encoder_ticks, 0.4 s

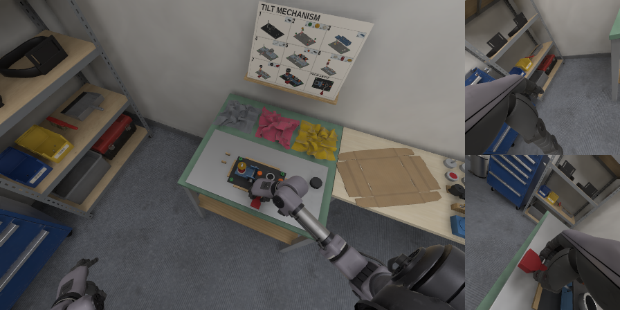R joints -16 15 106 33 -58 -33, 370 -287 819, 0 0 -100, 85 52 0, 13, tips 17 34 123, 22 64 125, 5 60 123, -12 43 56, -28 41 51. L joints -5 14 106 11 -63 4, 456 338 889, 0 0 -100, -100 0 0, 96, tips 15 12 123, 26 -105 124, 5 -106 125, -16 -106 122, -40 -102 103. Torso joints 571. Base. Head -36 60. Camera 214 -39 1668, 41 -29 -87, -58 -81 0
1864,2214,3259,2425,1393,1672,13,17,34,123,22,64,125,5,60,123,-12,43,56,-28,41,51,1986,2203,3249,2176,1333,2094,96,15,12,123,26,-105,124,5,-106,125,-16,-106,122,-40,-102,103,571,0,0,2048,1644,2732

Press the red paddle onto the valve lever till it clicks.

1867,2220,3255,2432,1394,1674,0,24,72,102,20,40,114,5,45,116,-12,44,55,-28,41,51,1986,2203,3249,2176,1333,2094,96,15,12,123,26,-105,124,5,-106,125,-16,-106,122,-40,-102,103,571,0,0,2048,1645,2732
